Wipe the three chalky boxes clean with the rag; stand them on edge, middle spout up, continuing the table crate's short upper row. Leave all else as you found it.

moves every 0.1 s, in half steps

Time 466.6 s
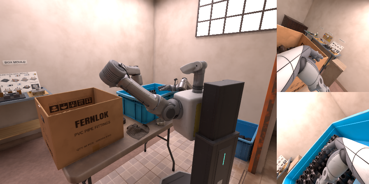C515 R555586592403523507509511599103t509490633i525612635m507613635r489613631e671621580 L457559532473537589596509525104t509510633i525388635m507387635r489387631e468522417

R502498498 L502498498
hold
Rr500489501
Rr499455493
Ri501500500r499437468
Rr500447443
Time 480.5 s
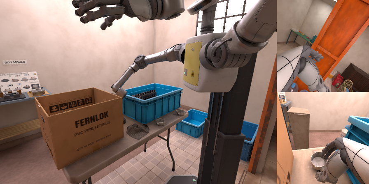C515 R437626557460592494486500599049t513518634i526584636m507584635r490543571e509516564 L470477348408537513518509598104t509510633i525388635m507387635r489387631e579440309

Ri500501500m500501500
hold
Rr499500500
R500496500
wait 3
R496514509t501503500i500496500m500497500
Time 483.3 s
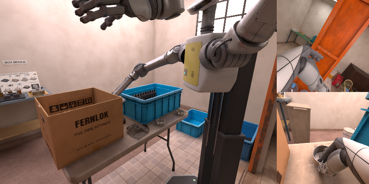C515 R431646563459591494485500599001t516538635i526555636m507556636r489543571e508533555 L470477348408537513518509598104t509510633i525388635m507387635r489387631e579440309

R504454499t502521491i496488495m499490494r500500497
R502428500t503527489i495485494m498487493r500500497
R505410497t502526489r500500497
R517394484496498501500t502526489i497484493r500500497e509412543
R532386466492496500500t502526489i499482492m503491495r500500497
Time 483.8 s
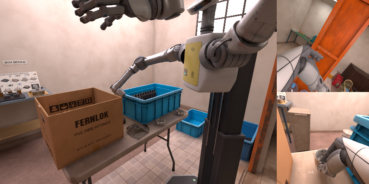C515 R433625562459591493485501599000t517540634i521555636m502552633r489543567e509516565 L469477348408537513518509598104t509510633i525388635m507387635r489387631e579440309

R546388449491496496500t502526489r500501497
R556396437490500494500t501526489r500501497
R564404427492502492500t501526489m499492495r500501497
R567410422494504491500t501526489i499484493r500501497
R571412421498504492500t500526489
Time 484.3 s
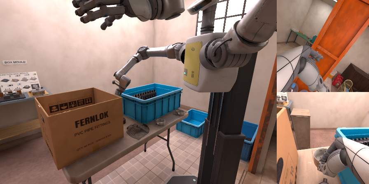C515 R448598544463592487485509599000t517540634i524553635m508554634r489545562e516495574 L470477348408537513518509598104t509510633i525388635m507387635r489387631e579440309

R573414421503504493500t500526489i497485494m497490495r500501498e497452495
R573416423506502499500t500527488i494492496m497486492r500502499e486458483
R570420427507500503500t500527489e483466479
R560430438507498505500t500527488i497489495m500488493e481472478
R550442450508498507500t500527488
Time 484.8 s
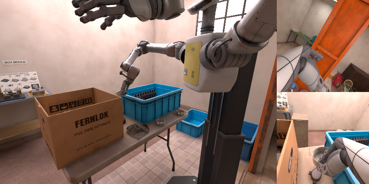C515 R467576525462592491486503599000t517539634i525552635m507554634r489547560e514484571 L470477348408537513518509598104t509510633i525388635m507387635r489387631e579440309

R539454463507498505500t500527488m499490494
R527468474505498503500t500528488i496492496
R513484487t500527488m496488493
R505494495t500527489
Rt500526489i496488495m498487493
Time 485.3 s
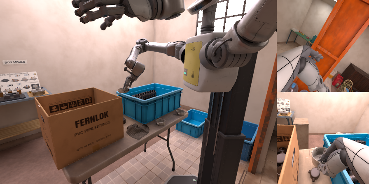C515 R472568519459591494485500599000t517540633i526554635m506555635r489547560e511481567 L470477348408537513518508598104t509510633i525388635m507387635r489387631e579440309

Rt500525489i496487494
R502498502t500525489
Rt500525490i495488495
Rt500526489
R504500501t500525490
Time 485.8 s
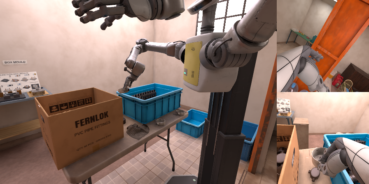C515 R472568519459591494485500599000t517540633i524554636m509555635r489547560e511481567 L470477348408537513518509598104t509510633i525388635m507387635r489387631e579440309

Rt500525489i497485493
Rt500526489
Rt500526489
Rt500526489i500484493m497490494
Rt499526489 B499500497
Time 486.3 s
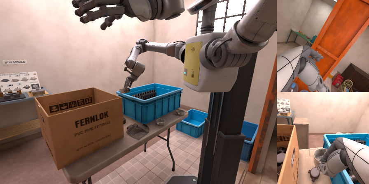C515 R473569519459591494485500599000t517540634i521554635m508554634r489547560e511481567 L470477348408537513518508598104t509510633i525388635m507387635r489387631e579440309

Rt499526489 B496500487
Rt499526489i497488495m497488493 B492500473
Rt499526489i497489495 B488501459
Rt499526489 B484502448
Rt499525489i498487494 B482502438
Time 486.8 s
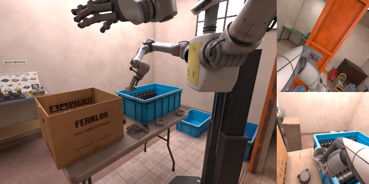C515 R487569534459591499497500600000t517540634i525553635m507555635r489547560e532481577 L464477364410537524529508595104t509510633i525388635m507387635r489387631e568440312

Rt499525489i497488495 B480502432
Rt499526489i497489496 B479502428
Rt499526489i496490496 B479502428
Rt499526489 B479502430
Rt499526489i496491496 B481501435
